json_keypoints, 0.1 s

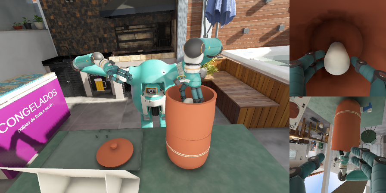R 413 -132 396, 52 74 -42, -85 51 -16, 55, tips 0 -37 145, 12 35 147, -12 35 147. L 546 171 319, 0 -2 -100, -90 -44 1, 53, tips 0 36 145, 12 -35 147, -12 -35 147. Base. Camera 1105 41 639, -89 -10 -44, -7 99 -8
{"right": {"points": [350.0, -220.7, 447.0, 444.6, -151.0, 402.1, 381.1, -112.9, 390.0], "thumb": [0.0, -36.7, 145.2], "index": [11.5, 35.4, 146.7], "middle": [-11.5, 35.4, 146.6]}, "left": {"points": [545.8, 173.6, 439.2, 513.4, 154.7, 319.5, 578.9, 187.0, 319.0], "thumb": [0.0, 35.6, 145.4], "index": [11.5, -34.6, 146.7], "middle": [-11.5, -34.5, 146.6]}, "base": [0.0, 0.0, 0.000]}

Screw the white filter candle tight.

{"right": {"points": [349.5, -220.5, 447.4, 444.3, -151.0, 402.6, 380.4, -112.7, 390.4], "thumb": [0.0, -37.1, 145.3], "index": [11.5, 35.5, 146.7], "middle": [-11.5, 35.6, 146.6]}, "left": {"points": [544.6, 173.4, 439.7, 525.3, 145.4, 320.1, 566.5, 196.5, 319.5], "thumb": [0.0, 31.1, 145.4], "index": [11.5, -30.1, 146.7], "middle": [-11.5, -30.0, 146.6]}, "base": [-0.1, -0.1, 0.000]}
